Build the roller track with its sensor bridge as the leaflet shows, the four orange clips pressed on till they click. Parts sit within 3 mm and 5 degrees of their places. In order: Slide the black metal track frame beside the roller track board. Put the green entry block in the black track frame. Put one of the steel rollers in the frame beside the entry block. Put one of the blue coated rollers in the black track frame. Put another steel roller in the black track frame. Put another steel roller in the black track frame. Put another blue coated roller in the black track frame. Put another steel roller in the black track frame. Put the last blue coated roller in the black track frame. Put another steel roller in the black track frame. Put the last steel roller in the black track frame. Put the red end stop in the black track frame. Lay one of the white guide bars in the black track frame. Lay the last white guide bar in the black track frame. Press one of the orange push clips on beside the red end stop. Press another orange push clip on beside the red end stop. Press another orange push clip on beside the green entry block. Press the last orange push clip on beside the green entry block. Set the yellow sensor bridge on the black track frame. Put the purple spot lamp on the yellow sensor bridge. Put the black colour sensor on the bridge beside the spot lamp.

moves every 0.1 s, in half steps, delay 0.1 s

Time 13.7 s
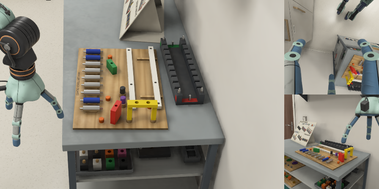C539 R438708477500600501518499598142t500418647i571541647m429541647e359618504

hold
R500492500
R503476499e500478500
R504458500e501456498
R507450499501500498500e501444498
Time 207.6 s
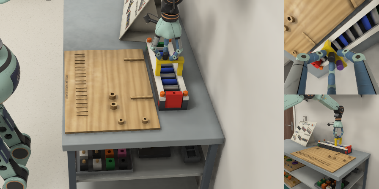C539 R533735602500600501589500545032t500476647i521512647m479512646e449647602

R488436497m500500501
R471426497
R451432493
R430442491
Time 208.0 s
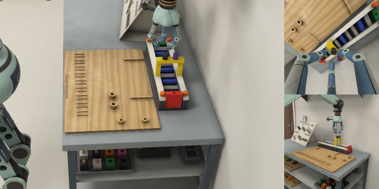C539 R527721601500600501589500545032t500476647i521512647m479512647e442637602

R410454488
R404468487
R410480488
R428488491
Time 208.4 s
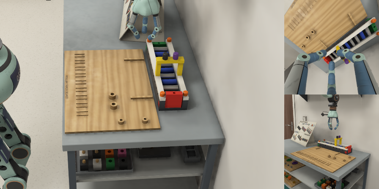C539 R507713598501600501589499545032t500476647i521512647m479512647e425620601

R453492494
R474496496
hold
hold
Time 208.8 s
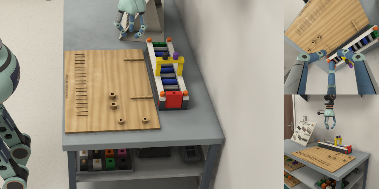C539 R500712597500600501589500545032t500476647i521512647m479512647e419617601

hold
hold
hold
hold
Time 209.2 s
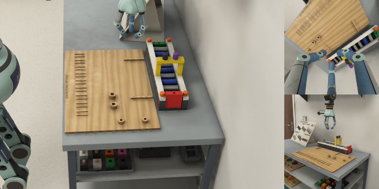C539 R501712597500600501589500545032t500476647i521512647m479512647e420617601

hold
hold
hold
hold
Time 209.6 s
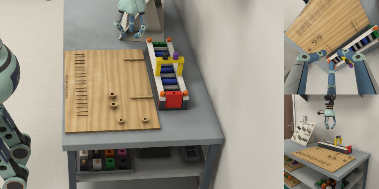C539 R501712597500600501589500545032t500476647i521512647m479512647e420617601

hold
hold
hold
hold
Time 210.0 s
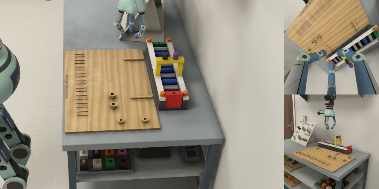C539 R501712597500600501589500545032t500476647i521512647m479512647e420617601

done
